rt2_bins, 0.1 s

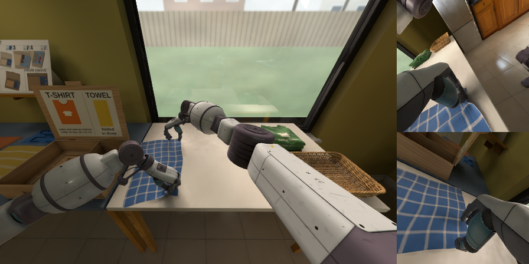R 941 163 37, -1 -2 -100, 27 96 -2, 50, tips 21 23 153, 30 93 155, 6 93 154. L 571 129 21, 0 -2 -100, -1 100 -2, 0, tips 15 -56 152, 27 -58 153, 4 -63 155. Base. Head 0 35. Camera 232 0 583, 82 0 -57, 0 -100 0

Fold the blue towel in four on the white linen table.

0 127 129 127 128 128 127 148 128 128 128 128 128 128 128 128 128 128 128 128 128 128 128 255 128 128 128 128 128 128 128 128 128 128 128 128 128 128
